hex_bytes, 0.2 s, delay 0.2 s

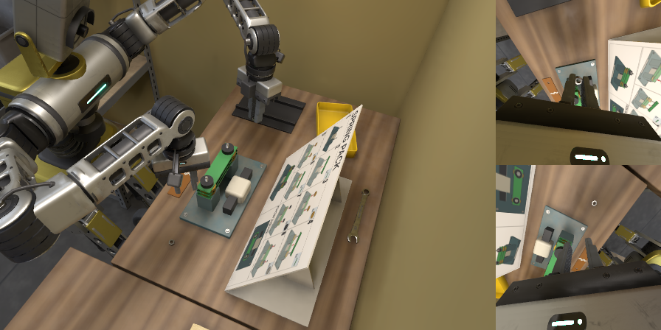R -121 670 484, 0 100 0, -96 0 -28, 26. L 36 669 711, -5 99 -10, 66 -5 -75, 12. Base. Camera 823, 2 78 63, 100 -2 0

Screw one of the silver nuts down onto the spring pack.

8828F997D7FD7FF52CC2C63582783583887C7CCFF6800800800
